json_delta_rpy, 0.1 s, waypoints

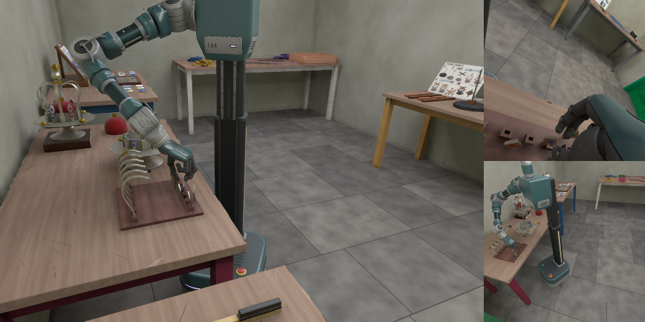R 351 -61 819, 0 -1 -100, -33 94 -1, 16, tips 15 31 125, 24 62 125, 6 62 125, -10 40 66, -21 39 60. Base. Camera 1263 328 1308, -90 -18 -40, -21 98 3

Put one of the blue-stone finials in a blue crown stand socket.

{"arm": {"position": {"x": -2.9, "y": 4.1, "z": -15.4}, "rotation": {"roll": 0.1, "pitch": 0.4, "yaw": 0.4}, "grip": 0.16, "thumb": {"thumb_x": 0.4, "thumb_y": 0.5, "thumb_z": -0.7}, "index": {"index_x": 0.1, "index_y": 0.2, "index_z": 0.1}, "middle": {"middle_x": 0.0, "middle_y": 0.3, "middle_z": -0.3}, "ring": {"ring_x": -0.1, "ring_y": 0.0, "ring_z": 0.1}, "little": {"little_x": 0.2, "little_y": 0.0, "little_z": 0.1}}, "base": {"forward": -0.1, "left": 0.0, "turn_left": 0.0}}
